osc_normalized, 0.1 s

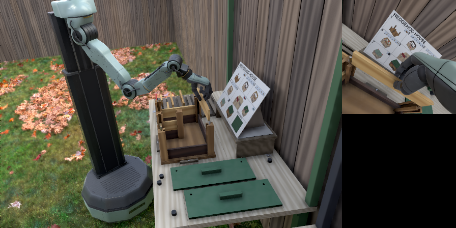R 626 387 251, 6 4 -100, 52 85 6, 6, tips 20 43 148, 31 68 150, 9 68 150, -13 52 67. Base. Camera 1602 -486 897, -72 48 -49, 60 80 -9

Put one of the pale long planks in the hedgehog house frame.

[-0.005, 0.003, -0.019, 0.000, 0.000, 0.000, 1.00, 0.000, 0.000, 0.000, 0.000, 0.000, 0.000, 0.000, 0.000, 0.000, 0.000, 0.000, 0.000, 0.000, 0.000, 0.000]
